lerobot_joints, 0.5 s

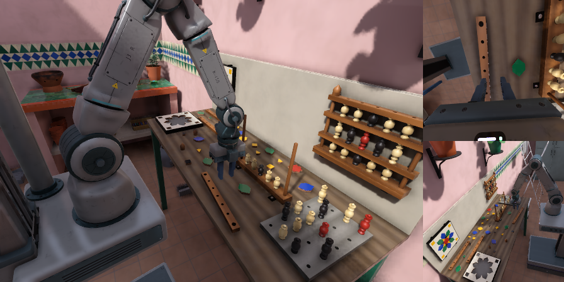R joints -6 26 -12 130 13 25 -97, 431 -34 105, -2 0 -100, 98 -18 -2, 31. Torso joints 557. Base. Camera 48 -505 564, 50 73 -48, 83 -56 1
{"j1.pos": -5.7, "j2.pos": 26.3, "j3.pos": -12.5, "j4.pos": 130.2, "j5.pos": 12.6, "j6.pos": 25.4, "j7.pos": -97.0, "grip.pos": 28, "t1.pos": 556.7, "forward.pos": 0.0, "left.pos": 0.0, "turn_left.pos": 0.0}

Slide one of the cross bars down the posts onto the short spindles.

{"j1.pos": -4.4, "j2.pos": 29.5, "j3.pos": -9.8, "j4.pos": 135.1, "j5.pos": 15.8, "j6.pos": 17.1, "j7.pos": -96.0, "grip.pos": 36, "t1.pos": 556.8, "forward.pos": 0.0, "left.pos": 0.0, "turn_left.pos": 0.0}
